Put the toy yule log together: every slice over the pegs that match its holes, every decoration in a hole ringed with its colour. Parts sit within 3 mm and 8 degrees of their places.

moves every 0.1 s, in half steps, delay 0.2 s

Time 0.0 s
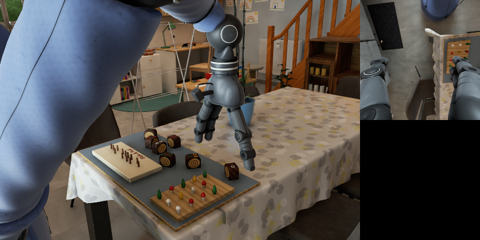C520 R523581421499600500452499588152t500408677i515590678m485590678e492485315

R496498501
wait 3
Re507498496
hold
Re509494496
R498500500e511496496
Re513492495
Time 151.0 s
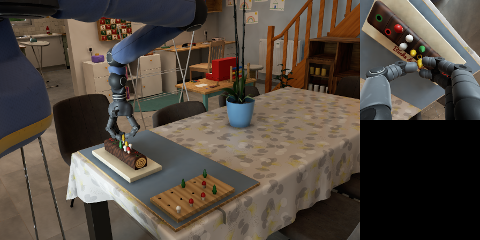C520 R432638579500600500403500525004t500484658i515513660m485509659e506504517

hold
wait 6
R499504494
R498510490
R498512492
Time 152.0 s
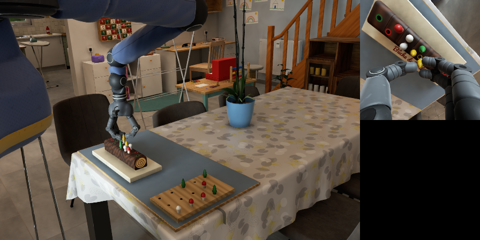C520 R432638579500600500403500525004t500484658i515513660m485509659e507504517

R500508498
R498506502
R496506501
R496508499
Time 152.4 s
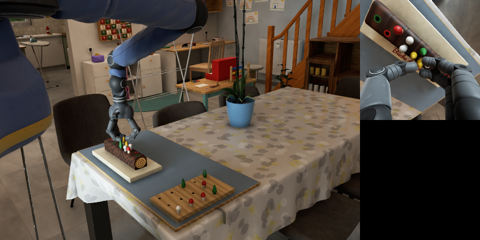C520 R433641578500600500403500525004t500484658i515513660m485509659e507506517

R498510498
R498510498
R498508498
R498504500
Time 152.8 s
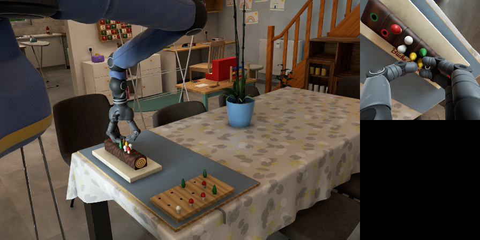C520 R433643578500600500403500525004t500484658i515513660m485509659e506507517

hold
hold
hold
R498498498t500502500i500498499
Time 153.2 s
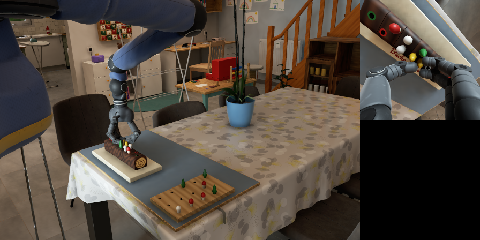C520 R433644578500600500403500525004t500484658i515513660m485509659e506508517

R498500498t500500499i500499500
R498498498t500498500i500502500m500502500
Rt500497500i500503500m500503500
R498496498t500496500i500505500m500505500
R498490498t500495500i500506500m500509500
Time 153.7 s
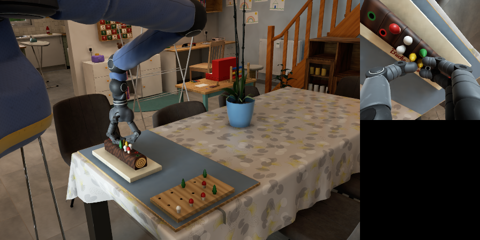C520 R433644578500600500403500525008t500482658i515514660m485510659e506508517

R498470498t500497500m500508501
R499446496m500506501e505468503
R504414489e518446496
R511396475e535436482
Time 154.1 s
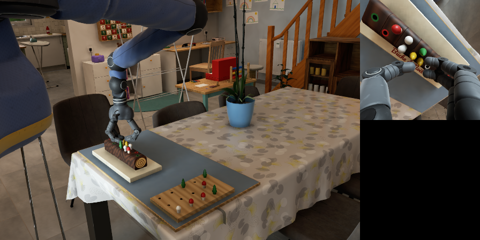C520 R433639578500600500403500525019t500478658i515520660m485519660e507504517

R529408443
R544438411
R557472392
R562494387498502498500e576496425
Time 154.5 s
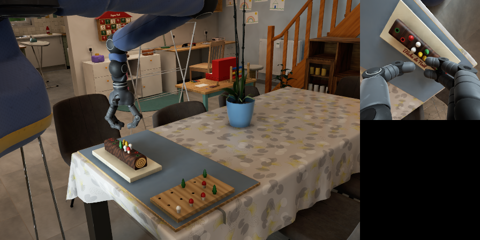C520 R439621568500600501403500525020t500478658i515520660m485520660e519493509

R561514385e573504421
R558522386e570508418
R558528388e569514412
R560530389
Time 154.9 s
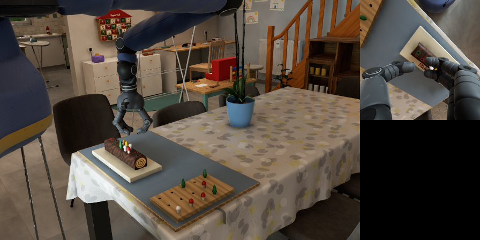C520 R452623544500600501403500526020t500478658i515520660m485520660e534493492

R558532390
R558534388498502500500
R556532390e557518392
R558532390e552512389
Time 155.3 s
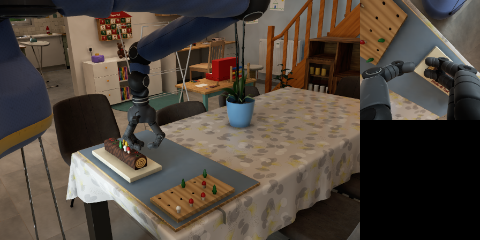C520 R465629521500600501403500526020t500478658i515520660m485520660e548497472

R558532390
R558534388
R558532390
R558532390e535508364
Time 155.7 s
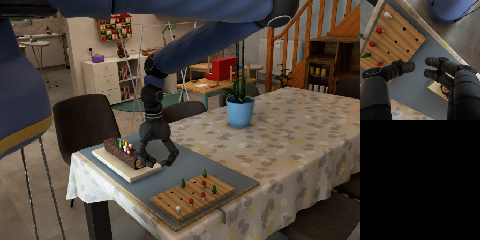C520 R477637499500600500404500527020t500478658i515520660m485520660e558500449

R555532394e528500369
R551534403500502500500
R536534429
R520528457
